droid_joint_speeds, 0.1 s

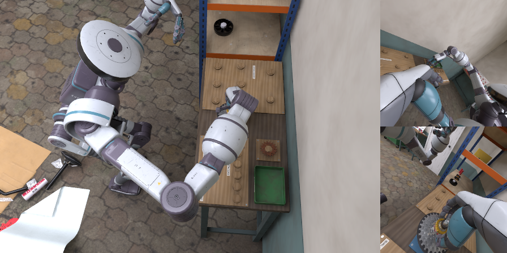R joints 136 38 -90 108 119 -62 -36, 639 32 953, 1 0 -100, -19 98 0, 50, tips 21 23 153, 34 93 155, 9 93 154. L joints 35 55 59 141 141 -87 74, 296 269 1150, -40 -86 -32, -92 35 20, 119, tips 21 14 152, 30 -130 154, 6 -130 154. Torso joints 272. Base. Camera 604 -826 2341, -9 47 -88, 99 14 -2

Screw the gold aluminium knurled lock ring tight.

[-0.22, -0.34, 0.26, -0.47, 0.38, -0.95, -1.40, 0.58, 0.000, 0.000, 0.000, 0.000, 0.000, 0.000, 0.000, 0.000, 0.000, 0.00, 0.01, 0.00, 0.00, 0.00, 0.00, 0.00, 0.00, 0.000, 0.000, 0.000, 0.000, 0.000, 0.000, 0.000, 0.000, 0.000, -0.001, 0.000, 0.000, 0.00]
